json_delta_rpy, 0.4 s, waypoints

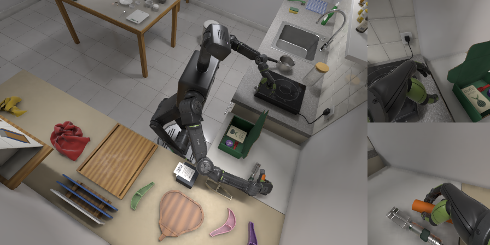R 615 -310 56, 2 60 -80, 100 -6 -2, 25, tips 16 23 124, 24 62 125, 7 64 125, -10 40 61, -21 41 55. L 458 235 252, 3 -58 -81, -97 16 -15, 59, tips 15 -10 125, 24 -84 126, 7 -84 125, -10 -40 66, -22 -39 59. Base. Camera 141 -795 1240, -10 50 -86, 93 35 9

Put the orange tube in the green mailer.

{"right": {"position": {"x": -80.2, "y": -20.1, "z": 25.5}, "rotation": {"roll": -4.1, "pitch": 11.5, "yaw": 9.0}, "grip": 0.10, "thumb": {"thumb_x": 3.6, "thumb_y": 37.9, "thumb_z": -14.9}, "index": {"index_x": -3.5, "index_y": -18.4, "index_z": -6.8}, "middle": {"middle_x": -2.3, "middle_y": -21.0, "middle_z": -9.8}, "ring": {"ring_x": 0.0, "ring_y": 0.4, "ring_z": -3.4}, "little": {"little_x": 0.1, "little_y": 0.2, "little_z": -2.6}}, "left": {"position": {"x": -1.8, "y": 0.2, "z": 0.6}, "rotation": {"roll": 0.0, "pitch": -0.1, "yaw": 0.0}, "thumb": {"thumb_x": 0.0, "thumb_y": -0.1, "thumb_z": 0.0}, "index": {"index_x": 0.0, "index_y": -0.2, "index_z": 0.0}, "middle": {"middle_x": 0.0, "middle_y": -0.2, "middle_z": 0.0}, "ring": {"ring_x": 0.0, "ring_y": 0.0, "ring_z": 0.1}, "little": {"little_x": 0.2, "little_y": -0.1, "little_z": 0.0}}, "base": {"forward": -0.3, "left": 0.1, "turn_left": 0.0}}
